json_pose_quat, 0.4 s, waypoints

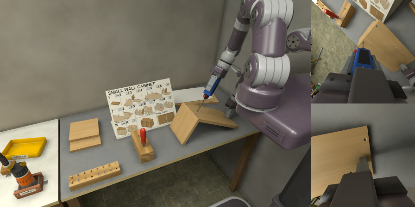R 448 -130 840, 0 24 -97, -2 -97 -24, 0. L 412 89 1127, 0 45 -90, 45 -80 -40, 46. Base. Camera -307 698 1659, 76 -31 -57, -39 -92 -2
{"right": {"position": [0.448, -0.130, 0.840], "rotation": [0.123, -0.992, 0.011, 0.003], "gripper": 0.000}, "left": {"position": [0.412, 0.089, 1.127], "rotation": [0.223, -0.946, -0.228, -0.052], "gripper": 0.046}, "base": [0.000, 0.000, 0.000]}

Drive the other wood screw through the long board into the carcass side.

{"right": {"position": [0.448, -0.131, 0.836], "rotation": [0.120, -0.993, 0.012, 0.003]}, "left": {"position": [0.412, 0.092, 1.118], "gripper": 0.036}}
